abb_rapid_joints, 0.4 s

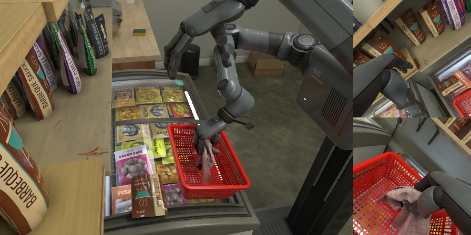R joints 75 60 -77 122 -138 67 -100, 501 -39 968, 13 4 -99, 98 16 13, 1, tips 17 39 123, 24 56 125, 6 55 126, -13 48 121. L joints 110 62 -61 91 87 -97 54, 593 131 1399, 0 0 -100, -100 0 0, 96, tips 17 13 122, 29 -106 123, 6 -107 125, -18 -107 121. Torso joints 686. Camera 731 603 1637, -15 -78 -61, -98 19 1
T_ROB_R: MoveAbsJ [74.7,60.3,-77.0,121.5,-138.5,67.1,-99.6], vmax, fine, tool0;
T_ROB_R: g_MoveTo 0.8;
T_ROB_R: Set_thumb [17.3,38.6,123.3];
T_ROB_R: Set_index [24.3,56.4,125.0];
T_ROB_R: Set_middle [5.6,55.4,126.0];
T_ROB_R: Set_ring [-12.6,47.7,121.2];
T_ROB_L: MoveAbsJ [110.1,62.2,-60.6,91.3,87.5,-97.0,53.7], vmax, fine, tool0;
T_ROB_L: g_MoveTo 96.0;
T_ROB_L: Set_thumb [16.9,12.7,121.9];
T_ROB_L: Set_index [29.1,-106.0,123.5];
T_ROB_L: Set_middle [5.6,-106.9,124.6];
T_ROB_L: Set_ring [-18.0,-107.0,121.0];
Set_torso [686.3];

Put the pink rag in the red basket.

T_ROB_R: MoveAbsJ [74.7,60.3,-76.9,121.5,-138.3,67.1,-99.7], vmax, fine, tool0;
T_ROB_R: g_MoveTo 66.1;
T_ROB_R: Set_thumb [15.3,-9.5,122.5];
T_ROB_R: Set_index [30.4,113.8,117.1];
T_ROB_R: Set_middle [5.6,102.5,123.0];
T_ROB_R: Set_ring [-16.6,90.8,124.2];
